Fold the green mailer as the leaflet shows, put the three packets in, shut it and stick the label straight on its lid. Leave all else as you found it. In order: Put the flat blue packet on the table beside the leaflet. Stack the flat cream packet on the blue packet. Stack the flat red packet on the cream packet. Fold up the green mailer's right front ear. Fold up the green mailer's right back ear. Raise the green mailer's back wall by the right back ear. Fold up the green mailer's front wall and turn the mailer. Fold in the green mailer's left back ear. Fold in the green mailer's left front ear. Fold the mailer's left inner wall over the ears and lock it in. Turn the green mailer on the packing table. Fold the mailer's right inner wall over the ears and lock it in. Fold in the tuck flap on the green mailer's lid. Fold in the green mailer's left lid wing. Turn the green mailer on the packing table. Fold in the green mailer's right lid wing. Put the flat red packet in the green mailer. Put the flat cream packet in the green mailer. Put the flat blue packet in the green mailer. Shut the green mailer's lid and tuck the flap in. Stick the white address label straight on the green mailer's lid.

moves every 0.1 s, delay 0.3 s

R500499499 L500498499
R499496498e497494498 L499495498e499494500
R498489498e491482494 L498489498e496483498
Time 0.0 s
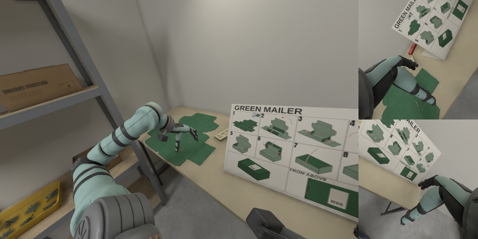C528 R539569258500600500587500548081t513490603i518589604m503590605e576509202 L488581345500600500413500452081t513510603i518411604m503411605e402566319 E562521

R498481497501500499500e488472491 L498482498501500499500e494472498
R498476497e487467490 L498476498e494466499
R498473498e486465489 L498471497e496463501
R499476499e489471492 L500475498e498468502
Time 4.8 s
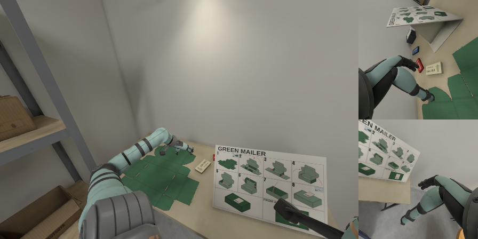C524 R558576268500600500588500547081t513490603i518589604m503590605e581503201 L496620392506593535400504507076t513505605i518417605m504416605e420587324 E562521

B488556425
B488553429
B489550434
B490545440
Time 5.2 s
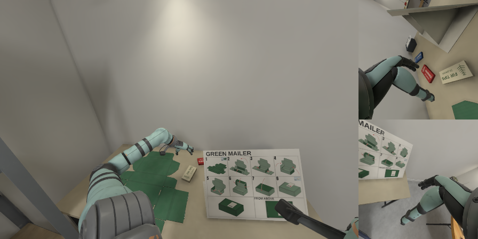C524 R559576268500600500588500547081t513490603i518589604m503590605e582503201 L496620392506593535400504507076t513505605i518417605m504416605e421587324 E562521

B491539446
B492534454
R501498497500500500500 B493527464
B494520473
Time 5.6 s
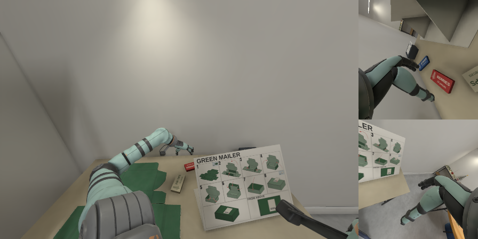C524 R559576267500600500588500547081t513490603i518589604m503590605e582503200 L496620391506593535400504507076t513505605i518417605m504416605e421587324 E562521

B496513483
B499505493
R501499497
hold
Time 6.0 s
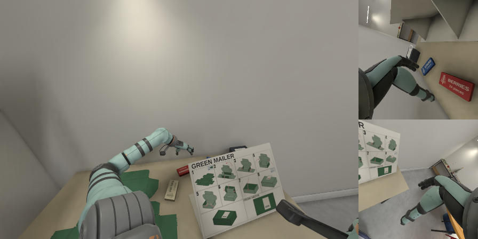C524 R559576267500600500588500547081t513490603i518589604m503590605e580503199 L496620391506593535400504507076t513505605i518417605m504416605e421587326 E562521

hold
hold
hold
hold
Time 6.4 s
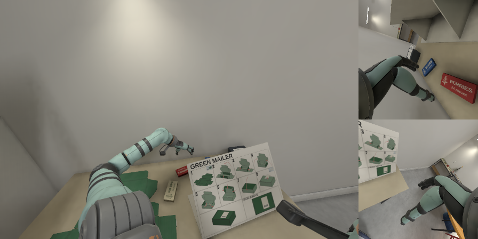C524 R559576268500600500588500547081t513490603i518589604m503590605e578503200 L496620391506593535400503507076t513505605i518417605m504416605e420587328 E562521

hold
hold
L515507505502502500500
L530517512503505500500
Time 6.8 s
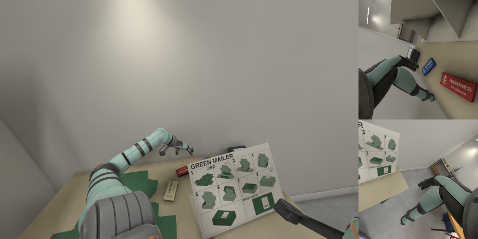C524 R558576268500600500588500547081t513490603i518589604m503590605e579503200 L496620391506593535400504507076t513505605i518417605m504416605e421587327 E562521

L536520515504506501500
L536519515505506501500
L536519513505506500500
L536519512504506500500
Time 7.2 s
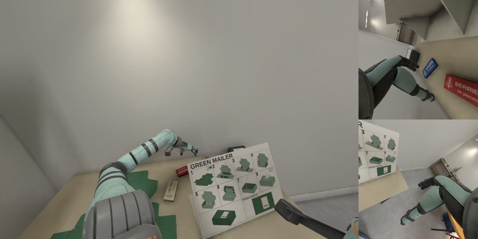C524 R558576268500600500588500547081t513490603i518589604m503590605e579503200 L505625396507592537401503512076t513505605i518417605m504416605e427589331 E562521

L535519510504506500500
L536521508505505500500
L537523505504503500500
L534521502502502500500
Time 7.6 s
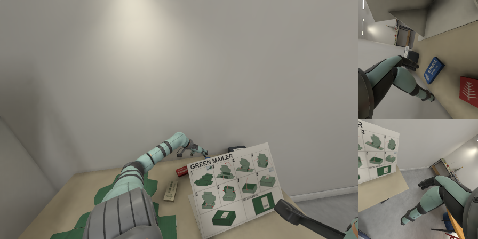C524 R558576268500600500588500547081t513490603i518589604m503590605e578503200 L520635402510590542402501521076t513505605i518417605m504416605e442596337 E562521

L521512500
hold
L500498498
hold
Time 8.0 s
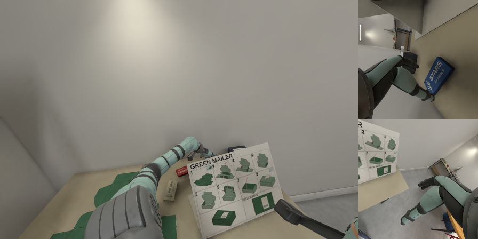C524 R558576268500600500588500547081t513490603i518589604m503590605e578503200 L535645404512589545403500526076t513505605i518417605m504416605e458602339 E562521

hold
R500499499
L500497499
L500496498
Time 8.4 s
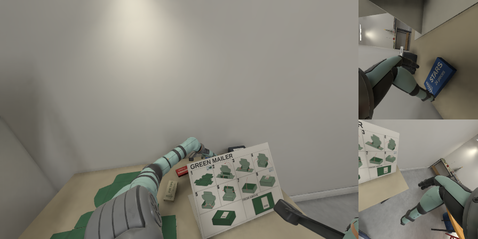C524 R558576268500600500588500547081t513490603i518589604m503590605e578503200 L536645405512588545403500526076t513505605i518417605m504416605e460602339 E562521

hold
hold
hold
hold
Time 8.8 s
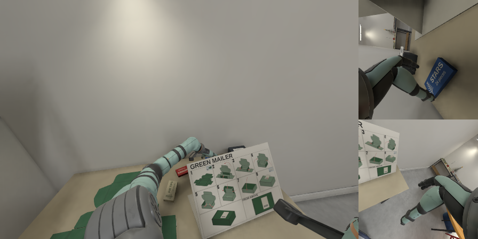C524 R558576268500600500588500547081t513490603i518589604m503590605e578503200 L536645404512588545403500526076t513505605i518417605m504416605e460602339 E562521

L499509499500503500500t500499500i500501500
L498520498500504500500t500495501i500503501m500502500
L498523498501503500500t500498500i500502500
L498521498t500496500i500504500m500505500
L499512498m500505500
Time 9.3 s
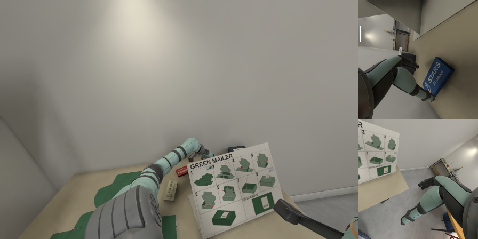C524 R558576268500600500588500547081t513490603i518589604m503590605e578503200 L536648405513588545404500528075t513504605i518417605m504416605e461603339 E562521

Lt500497500i500503500m500505500
Lt500496500i500504500m500505500
Lm500505500
Lt500496500i500504500m500505500
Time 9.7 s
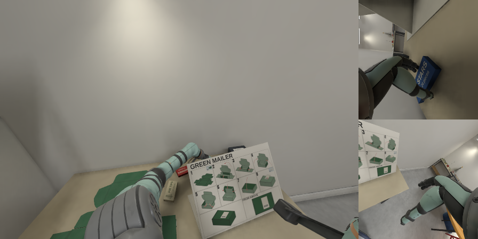C524 R558576268500600500588500547081t513490603i518589604m503590605e578503200 L535656404514588545405500530066t513500605i518421606m504421605e464606337 E562521

Lt500497500i500504500m500505500
Lt500497500m500505500
Lt500497500i500504500m500505500
Lt500497500i500504500m500505500
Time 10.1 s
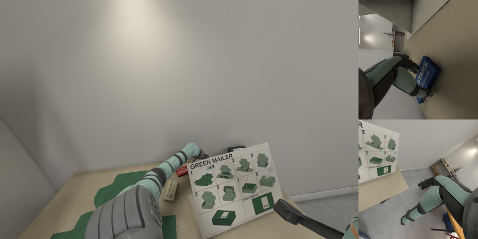C524 R558576268500600500588500547081t513490603i518589604m503590605e578503200 L535656404514588545405500530058t513496605i518425606m504427605e464606337 E562521

Lt500501500i500504500m500505500
Lt500499500i500500499m500501500
Lt500494500i500502500
Lt500488500i500504500m500501500
Lt500488499i500505500m500502499
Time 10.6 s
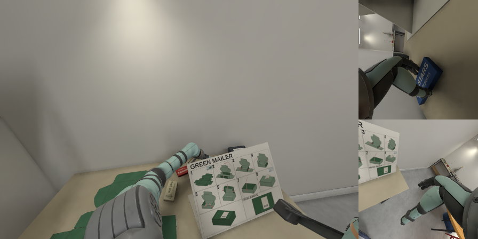C524 R558576268500600500588500547081t513490603i518589604m503590605e578503200 L535656404514588545405500530052t513495605i518430606m504433605e464606337 E562521

L500496499t500488499i500507499m500504499
L500485499i500508499m500505499
L500473499i500509499
L499468498
L499469498
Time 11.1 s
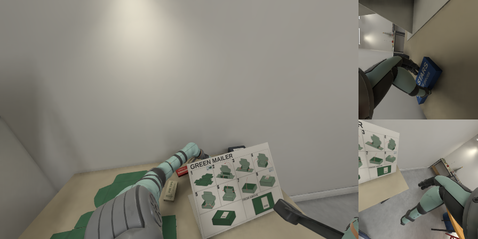C524 R558576268500600500588500547081t513490603i518589604m503590605e578503200 L535656404514588545405500530049t513492605i518429605m503432605e464606337 E562521

L499480499
hold
L500497499
hold
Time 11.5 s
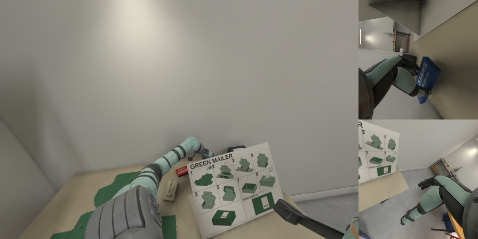C524 R558576268500600500588500547081t513490603i518589604m503590605e578503200 L535644404514588545405500530049t513492605i518430605m504433605e460601339 E562521

B499499501
B495495511
L499497498500500500500 B486487528
L498496496 B478479544
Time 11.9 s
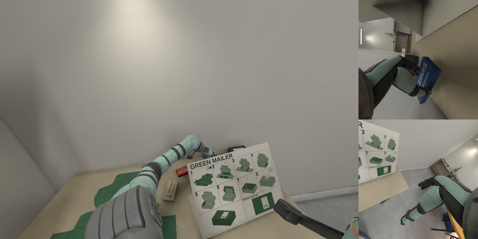C524 R558576268500600500588500547081t513490603i518589604m503590605e578503200 L535642404514588545405500530049t513492605i518430605m504433605e459601340 E562521

B474475552
B475475551
B479480542
B488488526
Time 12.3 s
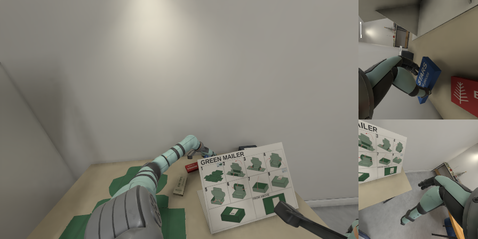C524 R557576267500600500588500547081t513490603i518589604m503590605e577503198 L535643403514588545405500530049t513492605i518430605m504433605e461600340 E562521

hold
Lt502489500i499508500
hold
hold
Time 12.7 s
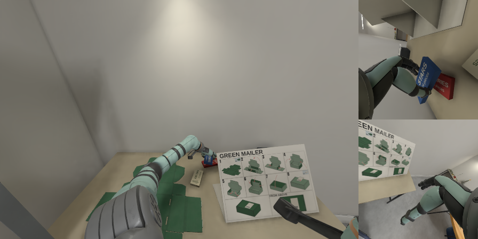C524 R559576269500600501588500547081t513490603i518589604m503590605e580504203 L536641406515588545405500530049t513492605i518430605m504433605e462601343 E562521

hold
hold
L500497498
Lt500488499
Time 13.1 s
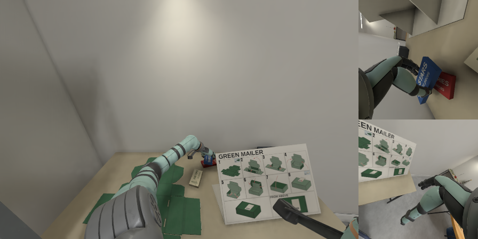C524 R558576267500600500588500547081t513490603i518589604m503590605e577503199 L535643404514588545405500530049t514493605i518430605m503433605e459601339 E562521

hold
hold
L484497489
L468498480500500499500
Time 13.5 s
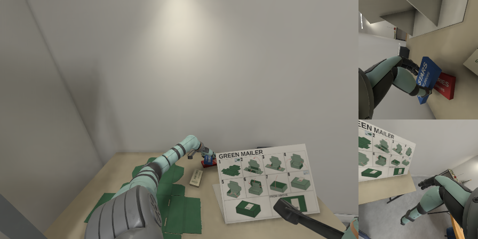C524 R558576268500600500588500547081t513490603i518589604m503590605e578503200 L535643404514588545405500530049t514492605i517430605m503433605e460601340 E562521

L460504476499500497500
L458511474499500495500t499489499
L463512468499497495500
L470510461498494495500
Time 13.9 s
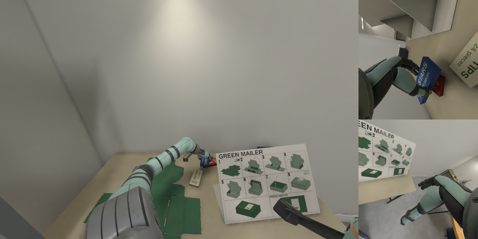C524 R558576268500600500588500547081t513490603i518589604m503590605e578503200 L527643399515588545405501530049t514492605i517430605m503433605e451601337 E562521

L482507454498491495500e466512463
L493503449499489495500e474516460
L499500447499488494500e481519457
L502499447499488494500e490524452
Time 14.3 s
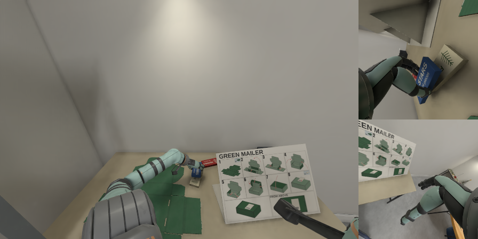C524 R558576268500600500588500547081t513490603i518589604m503590605e578503200 L512648384519588544403509523049t513492605i517430605m503433605e431605324 E562521

L503498447499488495500e498528446
L504498447500488496500e505528439
L504499448500488496500e512526432
L503499448500489496500e514517430
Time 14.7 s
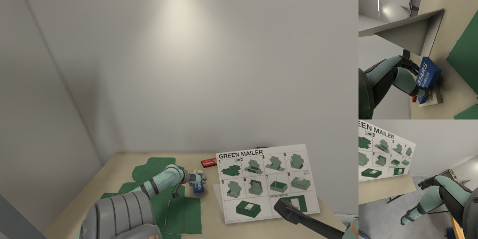C524 R558576268500600500588500547081t513490603i518589604m503590605e578503200 L512649361518587546402518505049t513492605i517430605m503433605e422614304 E562521

L502499448500493496500e502502444
L502498448501497497500e490490459
L502499448501499497500e485484468
L502500449e485482471
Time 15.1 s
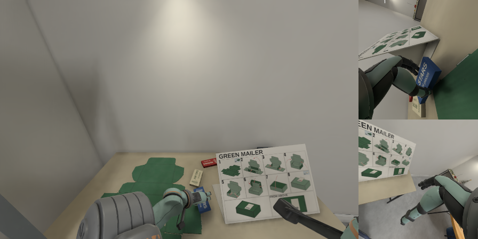C524 R558576268500600500588500547081t513490603i518589604m503590605e578503201 L513649338515586549404524487049t513492605i517430605m503433605e427625275 E562521

L502500448500501498500e487481471
L503499447e489480471
L504499448499501499500e493481472
L508499450e498485475
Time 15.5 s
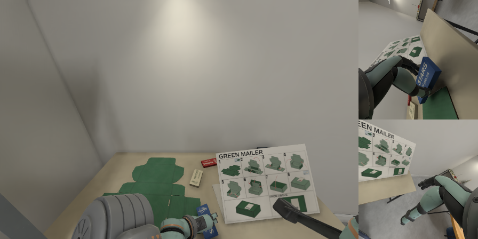C524 R558576268500600500588500547081t513490603i518589604m503590605e578503201 L514649315517584551405528485049t512492605i517430605m503433605e422619257 E562521

L522499461e511504489
L537499476500501501500e526525507
L546498493499501504500e540541524
L549497506499501507500e554546534
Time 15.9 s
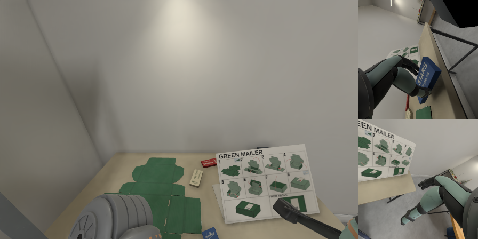C524 R558576268500600500588500547081t513490603i518589604m503590605e578503201 L518649294518584550405529485049t512492605i517430605m503433605e419611244 E562521

L551496511498501510500e565542536
L551495512498500512500e574533533
L551496511498500514500e577522530
L548499509498500513500e572512529
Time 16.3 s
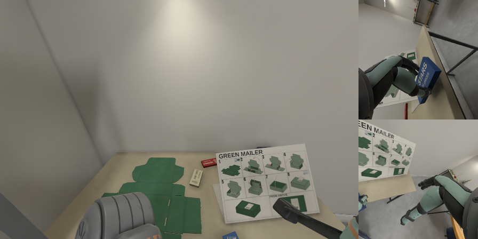C524 R558576268500600500588500547081t513490603i518589604m503590605e578503201 L538648292512586550403522486049t512492605i517430605m503433605e437626252 E562521

L532508506499500509500e543506531
L515518504t502489499e514503533
L504519502e499501530
L499514500e496500523
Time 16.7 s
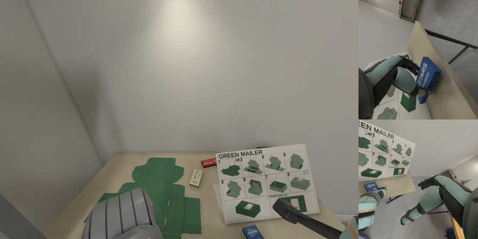C524 R558576268500600500588500547081t513490603i518589604m503590605e578503201 L559649297495588547401502485049t512492605i517430605m503433605e469637265 E562521

L499507499499501500500e498500513
hold
hold
L499500499500500500500t500491500i500506500m501502500
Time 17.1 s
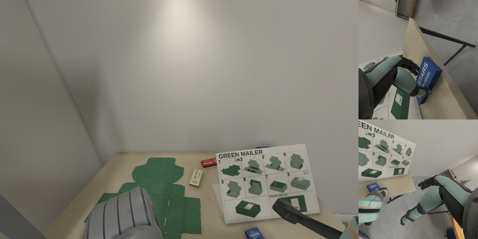C524 R558576268500600500588500547081t513490603i518589604m503590605e578503201 L562656297493588547401500485049t514493605i517430605m503433605e472637277 E562521

Lt500497500i500502500m500501500
Lt500501500i500499500m500499500
Lt500501500i500498500m500498500
Lt500502500i500498500m500497500
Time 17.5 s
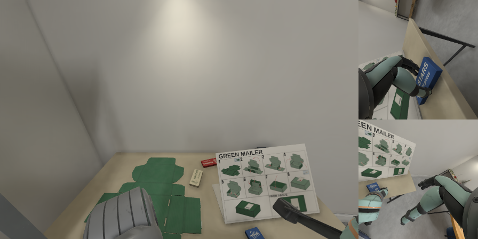C524 R558576268500600500588500547081t513490603i518589604m503590605e578503201 L562656297493588547401500485049t514493605i517430606m503434605e472637279 E562521

Lt500502500i500497500m500496500
Lt500505500i500495500m500491501
L500499500t500510500i500490500m501483501
Lt499509500i500490500m501486501
Lm501492500
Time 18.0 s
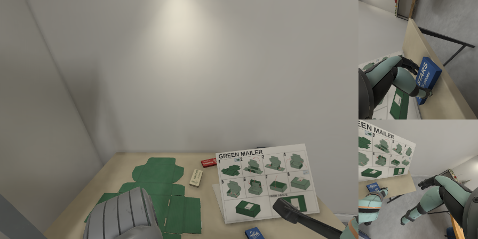C524 R558576268500600500588500547081t513490603i518589604m503590605e578503201 L562656297493588547401500486055t514496605i517427606m503431604e471637279 E562521

hold
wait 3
L498495499
L493480499500500498500e497499511
L485466499501500494500e490499517
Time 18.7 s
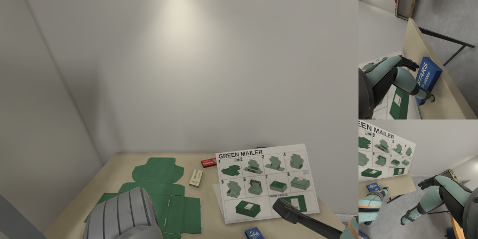C524 R558576268500600500588500547081t513490603i518589604m503590605e578503201 L562657297493588547401500486077t513506604i518416606m504416605e471637279 E562521

L470476500501501490500e463497519
L456493500499503486500
L451500501496506485500
L451501501494510487500
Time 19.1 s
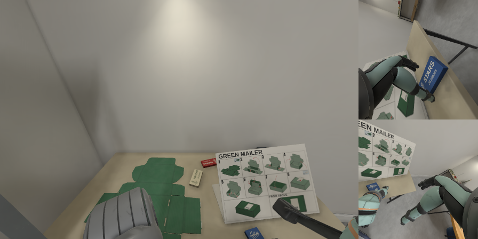C524 R558576268500600500588500547081t513490603i518589604m503590605e578503201 L559649297497588547401505486077t513506604i518416606m504416605e469637282 E562521

L451502501492512489500
L451502502491513491500
L451501507490514494500e443429539
L453500515490514498500e458422542
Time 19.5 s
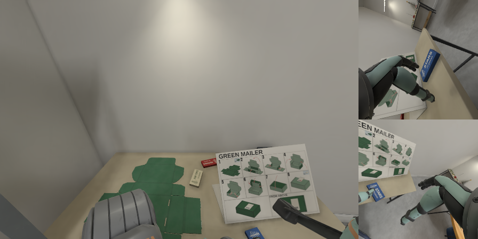C524 R558576268500600500588500547081t513490603i518589604m503590605e578503201 L540648298520589541403525494077t513506605i517416606m504416605e438628295 E562521

L465499530491515501500
L480498544491515502500
L491496550491515504500
L497495552491514505500
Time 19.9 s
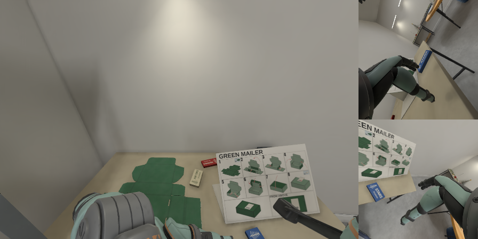C524 R558576268500600500588500547081t513490603i518589604m503590605e578503201 L519648301535591521406534509077t513506605i517416606m504416605e413598311 E562521

L500494552492514506500
L500494551493513507500
L499493551497508508500
L498493551502503509500
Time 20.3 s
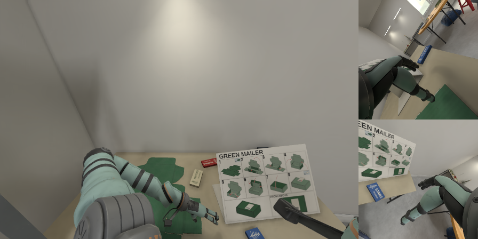C524 R558576268500600500588500547081t513490603i518589604m503590605e578503200 L513648321533595500409531526077t513506605i517416606m504416605e421568334 E562521

L498494549504501509500
L498494549504500510500
L499494549505500510500
L500496548505500510500
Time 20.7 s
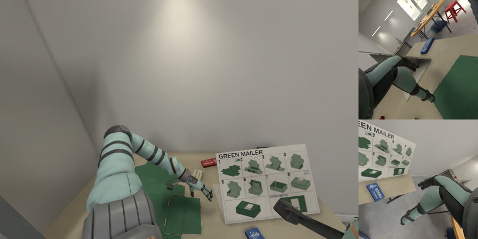C524 R558576268500600500588500547081t513490603i518589604m503590605e578503200 L512646345520598491410522537077t513506605i517416606m504416605e437554343 E562521

L500501545504500508500
L500505538503500506500
L500504521
L500501505
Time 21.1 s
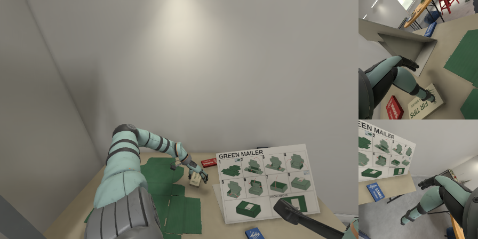C524 R558576268500600500588500547081t513490603i518589604m503590605e578503200 L511644367506600497408506538077t513506605i517416606m504416605e443556346 E562521

hold
L500498497501500500500
hold
hold
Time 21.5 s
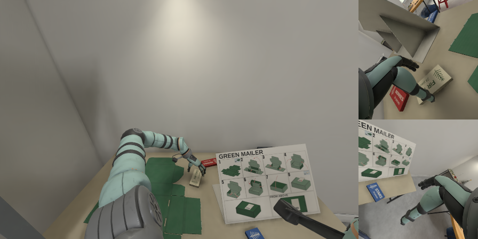C524 R558576268500600500588500547081t513490603i518589604m503590605e578503200 L511646378500600499408500538077t513506605i517416606m504416605e447562348 E562521

L500510499t500497500i500502500m500503500
L500521499i500501500m500501500
L500523498t500493501i500504501m500502500
L500521498t500497500i500503500m500504500
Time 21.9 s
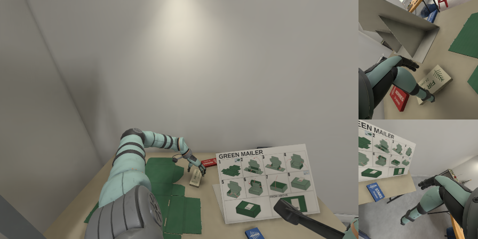C524 R558576268500600500588500547081t513490603i518589604m503590605e578503200 L511646379500600500408500538077t513506605i517416606m504416605e447562348 E562521

L499512498t500496500m500505500
Li500502499m500505500
L500498499t500497499i500502499m500505500
Lt500497500i500503500m500505500
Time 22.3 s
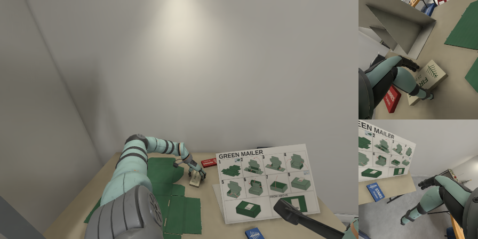C524 R558576268500600500588500547081t513490603i518589604m503590605e578503200 L511656378500600500408500538069t513500605i517419606m504419605e449570348 E562521

Lt500496500i500505500m500505500
Lt500495500i500506500m500505500
Lm500505500
Lt500496500i500505500m500505500
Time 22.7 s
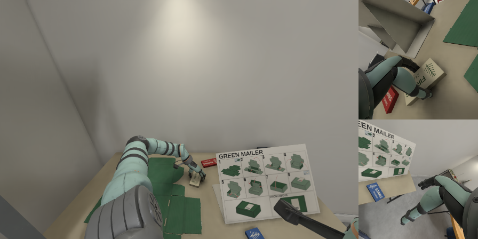C524 R558576268500600500588500547081t513490603i518589604m503590605e578503200 L511658378500600500408500538061t513497604i517423605m504425605e449571348 E562521

Lt500501500i500505500m499500500
Li500505500m500499500
Lt500496500i500501500m500501500
Lt500490500i500502500m500503500
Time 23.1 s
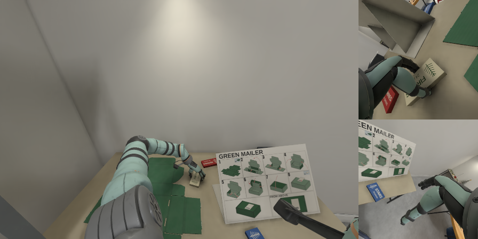C524 R558576268500600500588500547081t513490603i518589604m503590605e578503200 L511658378500600500408500538052t513494605i517429605m504430605e449571348 E562521

Lt500485499i500505500m500505499
Lt500488499
L499495498t500488499i500508499m500505499
L499478494500499499500
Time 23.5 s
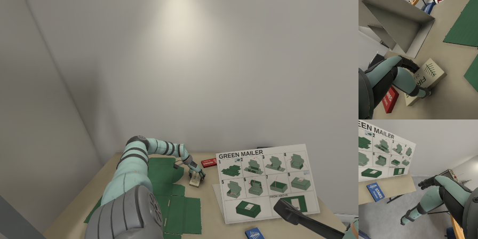C524 R558576268500600500588500547081t513490603i518589604m503590605e578503200 L511658378500600500408500538052t513494605i517430605m503429606e449571348 E562521

L500463487500498498500
L500472471499497497500i500507500
L501488456497496495500
L501497450497496493500
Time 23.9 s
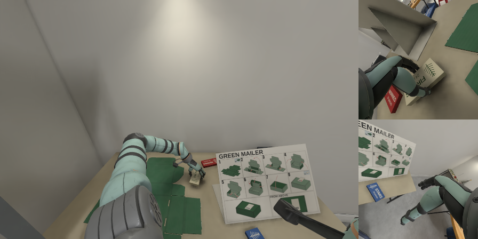C524 R558576268500600500588500547081t513490603i518589604m503590605e578503200 L511652377501600500407501537050t513492604i517430605m503430605e448567347 E562521

L501500449497496493500
L501500449497495494500
L500500449498495494500
L500500449499495494500
